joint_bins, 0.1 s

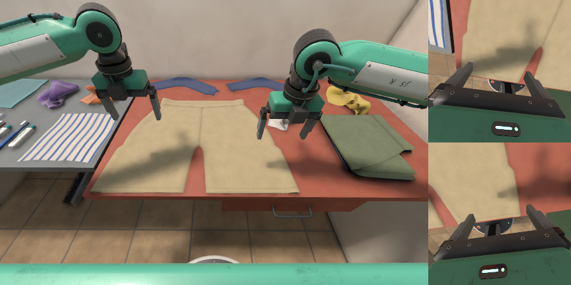R joints 100 48 -85 122 -78 97 -105, 465 -186 974, 0 0 -100, 0 -100 0, 110. L joints 105 49 -88 113 105 -98 65, 510 216 1004, 0 0 -100, 0 -100 0, 110. Torso joints 522. Base. Head 0 48. Camera 134 0 1311, 67 0 -75, 0 -100 0

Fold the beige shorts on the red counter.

128 128 128 128 128 128 129 255 128 129 128 128 128 128 128 255 128 128 134 126 128 128
